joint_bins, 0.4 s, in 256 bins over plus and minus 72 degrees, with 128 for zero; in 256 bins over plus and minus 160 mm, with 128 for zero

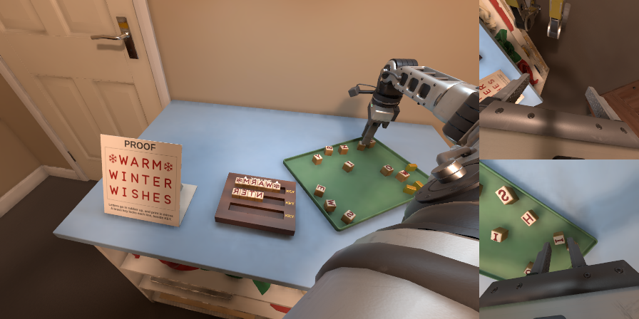R joints 23 79 -21 45 -99 84 -71, 298 -713 56, 0 0 -100, 50 -86 0, 32. L joints -21 132 46 133 -49 76 -118, 283 189 277, 0 0 -100, 0 100 0, 110. Torso joints 356. Base. Head -37 43. Camera 106 -50 474, 58 -44 -68, -61 -79 0

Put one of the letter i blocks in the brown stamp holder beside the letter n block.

128 125 127 125 127 125 127 74 128 128 128 128 128 128 128 255 128 128 128 128 128 128
